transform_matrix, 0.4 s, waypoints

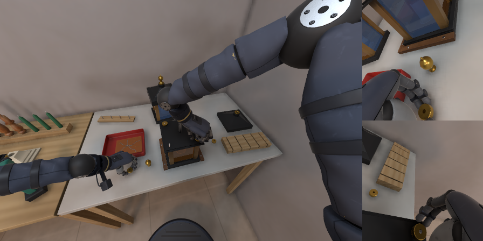R 444 -69 179, 0 0 -100, -14 -99 0, 30, tips 14 24 124, 24 69 125, 6 68 125, -10 41 59, -22 41 54. L 379 243 15, 0 1 -100, -78 63 1, 20, tips 15 -28 124, 24 -62 125, 6 -63 125, -10 -42 59, -21 -41 54. Base. Head 0 45. Camera 132 0 590, 71 0 -70, 0 -100 0
right matrix: 0.990 -0.142 0.001 0.444 -0.142 -0.990 -0.004 -0.069 0.001 0.004 -1.000 0.179; gripper: 0.030; thumb: 0.014 0.024 0.124; index: 0.024 0.069 0.125; middle: 0.006 0.068 0.125; ring: -0.010 0.041 0.059; little: -0.022 0.041 0.054
left matrix: -0.632 -0.775 -0.004 0.379 -0.775 0.632 0.007 0.243 -0.002 0.007 -1.000 0.015; gripper: 0.020; thumb: 0.015 -0.028 0.124; index: 0.024 -0.062 0.125; middle: 0.006 -0.063 0.125; ring: -0.010 -0.042 0.059; little: -0.021 -0.041 0.054
base: 0.000 0.000 0.000
head: 0.001 0.782

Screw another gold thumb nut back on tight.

right matrix: 0.772 0.636 -0.001 0.444 0.636 -0.772 -0.005 -0.070 -0.004 0.003 -1.000 0.178; gripper: 0.031; thumb: 0.015 0.024 0.124; middle: 0.006 0.070 0.126; ring: -0.010 0.040 0.066; little: -0.022 0.040 0.059
left matrix: -0.632 -0.775 -0.004 0.379 -0.775 0.632 0.007 0.243 -0.003 0.008 -1.000 0.015; gripper: 0.005; thumb: 0.016 -0.038 0.122; index: 0.023 -0.057 0.124; middle: 0.006 -0.059 0.123; ring: -0.010 -0.041 0.060; little: -0.021 -0.040 0.054
head: 0.002 0.783
